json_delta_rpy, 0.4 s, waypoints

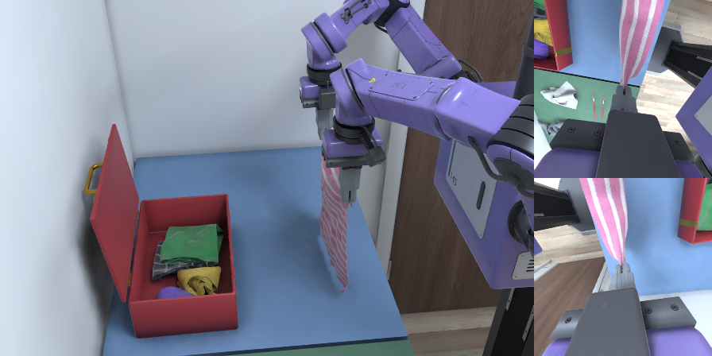R 371 -192 272, -5 -1 -100, 100 2 -5, 2. L 363 27 271, 0 0 -100, -100 -3 0, 2. Base. Camera 560 856 890, -5 -82 -57, -100 7 -2

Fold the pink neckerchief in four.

{"right": {"position": {"x": 1.4, "y": -5.5, "z": -8.5}, "rotation": {"roll": -0.2, "pitch": -2.1, "yaw": 0.0}, "grip": 0.02}, "left": {"position": {"x": 2.6, "y": 2.9, "z": -8.5}, "grip": 0.02}, "base": {"forward": -0.1, "left": 0.0, "turn_left": 0.0}}
